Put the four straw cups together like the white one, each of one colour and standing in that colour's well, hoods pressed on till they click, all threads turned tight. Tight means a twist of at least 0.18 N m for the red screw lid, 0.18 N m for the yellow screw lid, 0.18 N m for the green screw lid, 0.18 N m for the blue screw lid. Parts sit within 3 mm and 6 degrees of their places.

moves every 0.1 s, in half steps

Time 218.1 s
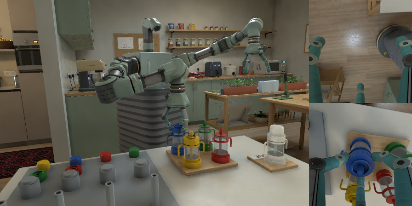C510 R522562455501600500599499489049t500468645i528516646m472517646e454519449 L639509545500600500427500431142t500582647i571459647m429459647e619467611

hold
R497504502t500510497i487493496m513491496
R498500501t500501500i499500500m501500500
R498496501t500499500i501501500m499501500
R498494501t500497500i502501500m498501500
Rt500497500i503501500m497501500
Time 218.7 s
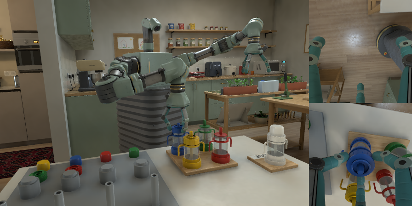C510 R522562455500600500599500489054t500465646i530517646m469518646e454519449 L639509545500600500427500431142t500582647i571459647m429459647e619467611

R498494501500494500500t500497500
R498496501500458500500i503502500m498501500
R498496501498416501500t500498500m498501500
R498498501498384501500t500498501
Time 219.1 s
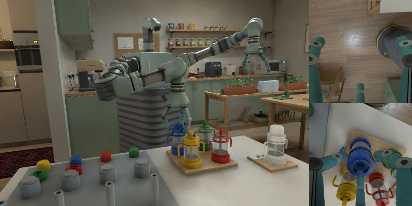C510 R522561455500600500598500520061t500462646i534519646m467519646e454517448 L639509545500600500427500431142t500582647i571459647m429459647e619467611

R498496501500376500500
R498498501500374500500i501501500
R498496501500374500500t500499500
R498498501500372500500
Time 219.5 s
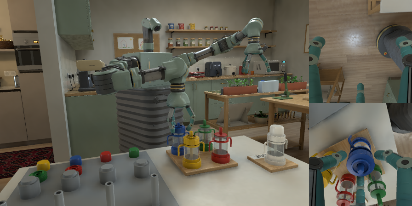C510 R522561455500600500557500582063t500460647i535520646m466520646e453511447 L639509545500600500427500431142t500582647i571459647m429459647e619467611

R498496501500372500500
R498498501500374500500
R498498501500374500500
R499498503500374500500
